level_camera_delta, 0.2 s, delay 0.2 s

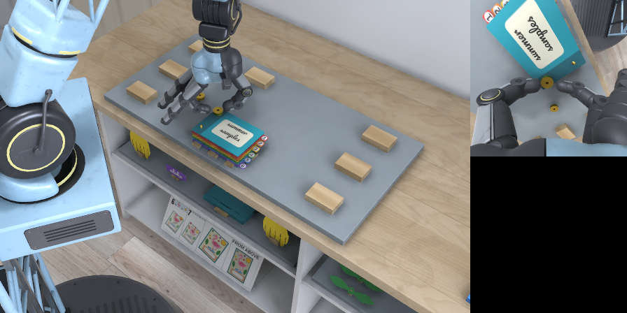R -48 904 1015, -2 100 -7, -98 -4 -21, 27, tips 0 -26 158, 30 124 157, 0 24 160, -30 125 157. Camera 973, 0 72 69, 100 0 0

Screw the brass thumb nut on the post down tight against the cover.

R500500498500412505487t500504500i500500500m500491500r500499501
